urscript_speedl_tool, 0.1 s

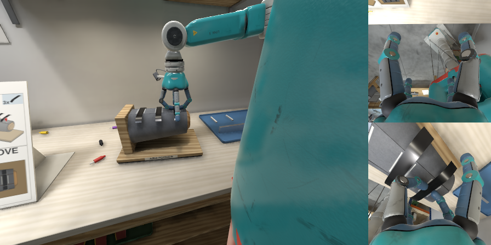R -29 165 424, 0 100 0, 99 0 12, 14, tips 0 -14 111, 75 0 122, 0 13 111, -81 0 120. L -212 -82 90, 0 100 0, 51 0 86, 126, tips 0 73 123, 73 0 123, 0 -73 123, -73 0 123. Base. Head -59 27. Camera 1178, 0 45 89, 100 0 0

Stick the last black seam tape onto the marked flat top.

speedl(in_tool([0.000, 0.000, 0.000, 0.00, 0.00, 0.00]), a=5) # right
rq_move(255) # right
set_thumb([0.000, -0.034, 0.028]) # right
set_index([0.000, 0.000, 0.000]) # right
set_middle([0.000, 0.041, 0.030]) # right
set_ring([0.014, 0.000, 0.013]) # right
speedl(in_tool([0.000, 0.000, 0.000, 0.00, 0.00, 0.00]), a=5) # left
rq_move(0) # left
set_thumb([0.000, 0.000, 0.000]) # left
set_index([0.000, 0.000, 0.000]) # left
set_middle([0.000, 0.000, 0.000]) # left
set_ring([0.000, 0.000, 0.000]) # left
set_base([0.000, 0.000, 0.00])
set_head([0.00, 0.00])
